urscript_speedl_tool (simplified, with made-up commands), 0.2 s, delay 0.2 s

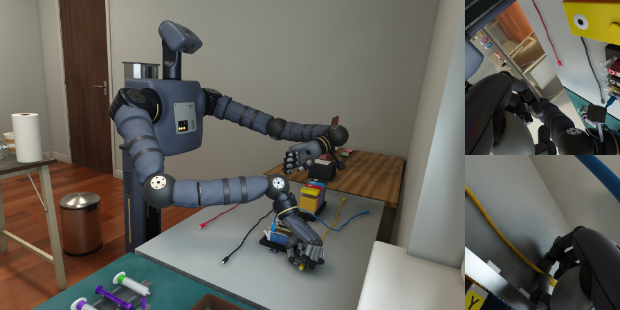R 204 472 686, -15 93 -34, 87 -4 -49, 0, tips 18 39 104, 20 54 105, 6 44 68, -10 41 61, -21 40 55. L 207 283 919, -47 22 -86, 75 -42 -51, 5, tips 18 -32 106, 18 -62 108, 6 -44 74, -10 -41 66, -21 -39 60. Base. Camera 469, 1 25 97, 100 -6 0

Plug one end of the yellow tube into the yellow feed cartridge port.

right: speedl(in_tool([-0.012, 0.000, -0.024, 0.00, 0.00, 0.00]), a=5)
right: rq_move(255)
right: set_thumb([0.000, 0.000, 0.000])
right: set_index([0.000, 0.000, 0.000])
right: set_middle([0.000, 0.000, -0.005])
right: set_ring([0.000, 0.002, -0.005])
right: set_little([-0.001, 0.003, -0.007])
left: speedl(in_tool([0.000, 0.000, 0.000, 0.00, 0.00, 0.00]), a=5)
left: rq_move(240)
left: set_thumb([0.000, 0.000, 0.000])
left: set_index([0.000, 0.000, 0.000])
left: set_middle([0.000, 0.000, 0.000])
left: set_ring([0.000, 0.000, 0.000])
left: set_little([0.000, 0.000, 0.000])
set_base([0.000, 0.000, 0.00])
